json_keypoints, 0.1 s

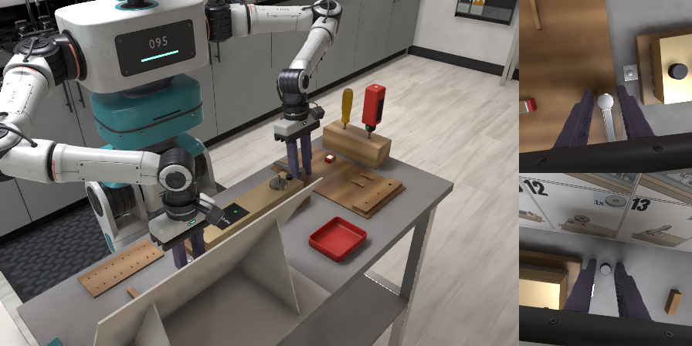R 493 -179 12, 0 0 -100, 7 -100 0, 28. L 394 244 22, 14 1 -99, 7 -100 0, 36. Base. Camera 1088 -489 696, -64 53 -55, 65 76 -2
{"right": {"points": [492.7, -179.5, 132.4, 491.0, -155.3, 12.5, 494.5, -203.2, 12.4]}, "left": {"points": [376.4, 243.0, 141.2, 395.7, 215.9, 22.6, 391.7, 271.9, 22.4]}, "base": [0.0, 0.0, 0.000]}

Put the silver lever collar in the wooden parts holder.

{"right": {"points": [492.6, -179.8, 132.5, 491.2, -155.5, 12.6, 494.6, -203.4, 12.5]}, "left": {"points": [376.4, 243.0, 144.3, 395.8, 215.8, 25.6, 391.7, 271.8, 25.5]}}
